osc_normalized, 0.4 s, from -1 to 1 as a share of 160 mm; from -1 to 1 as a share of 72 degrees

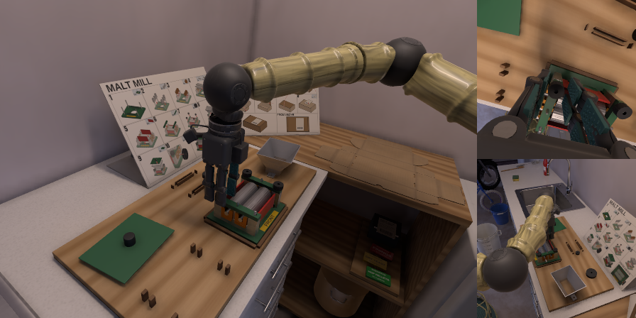R 756 -80 1014, 0 0 -100, 2 -100 0, 32. Base. Camera 519 312 1363, 40 -77 -50, -86 -50 9

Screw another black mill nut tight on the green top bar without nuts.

[-0.002, 0.002, -0.001, 0.002, 0.007, 0.501, 0.43, 0.000, 0.000, 0.000]
